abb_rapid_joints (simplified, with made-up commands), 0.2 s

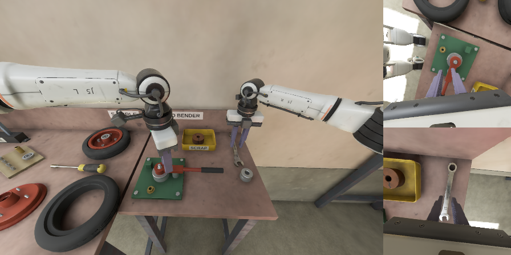R joints 91 43 -91 78 -89 90 -131, 547 -279 39, 0 0 -100, -23 -97 0, 29. L joints 111 17 -102 96 -71 82 3, 428 28 104, 0 0 -100, 96 29 0, 27. Torso joints 289. Base. Camera 156 -13 453, 79 -12 -60, -15 -99 0
T_ROB_R: MoveAbsJ [91.1,42.7,-91.1,77.9,-88.9,89.9,-131.4], v10, fine, tool0;
T_ROB_R: g_MoveTo 28.6;
T_ROB_L: MoveAbsJ [110.6,16.9,-102.2,95.9,-71.1,82.3,2.5], v10, fine, tool0;
T_ROB_L: g_MoveTo 26.8;
Set_torso [289.1];
Set_base [0.0,0.0,0.0];

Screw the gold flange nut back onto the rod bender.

T_ROB_R: MoveAbsJ [91.2,42.7,-91.1,78.0,-88.9,90.0,-131.3], v10, fine, tool0;
T_ROB_L: MoveAbsJ [112.3,20.6,-104.2,100.7,-70.7,80.7,20.8], v150, fine, tool0;
